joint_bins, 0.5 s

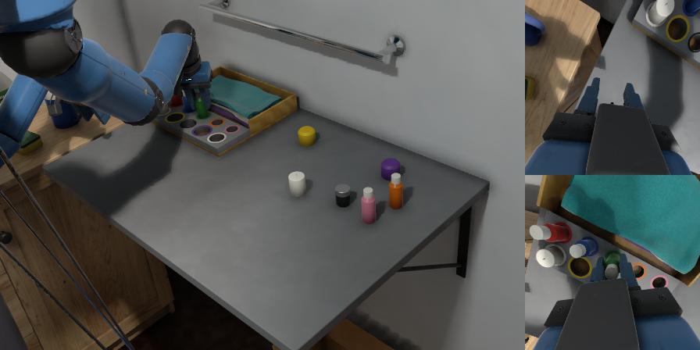R joints -33 41 55 0 -79 0, 628 137 65, 24 15 -96, 54 -84 0, 26. L joints 13 -12 132 0 -99 0, 410 290 92, 36 8 -93, 22 -98 0, 46. Torso joints 687. Base. Camera -323 -1035 846, 57 59 -57, 65 -75 -12

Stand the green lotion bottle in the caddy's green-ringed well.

128 128 124 128 132 128 56 128 128 128 128 128 128 124 128 128 128 128
